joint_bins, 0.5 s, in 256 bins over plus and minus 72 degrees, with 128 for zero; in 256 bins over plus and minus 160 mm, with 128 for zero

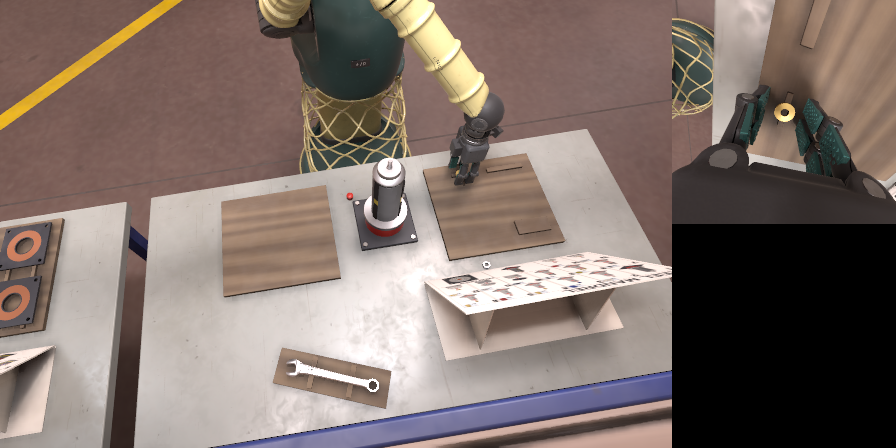R joints 142 -13 42 101 -24 -45 148, 603 217 35, 1 -1 -100, 100 2 1, 46. Torso joints 509. Base. Camera 1200 -153 993, -46 1 -89, 13 99 -6

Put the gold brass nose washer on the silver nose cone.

128 128 128 128 128 128 128 42 128 128 128 128
